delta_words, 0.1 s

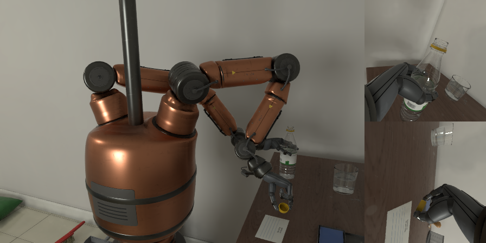R 308 574 899, 3 82 -57, 100 -1 5, 16, tips 13 19 105, 12 59 106, 5 37 56, -9 35 50. L 421 504 1181, 70 34 -63, -67 1 -74, 44, tips 13 -15 104, 18 -72 106, 4 -71 105, -11 -74 102. Camera 617, -1 30 95, 100 3 0

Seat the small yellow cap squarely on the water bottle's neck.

R right 11 up 2 away 6 tipaway 9 cw 2 close 15t501508498i501492498m500500500r500500500 L right 0 close 15t500478495i500504500m500512498r501506500
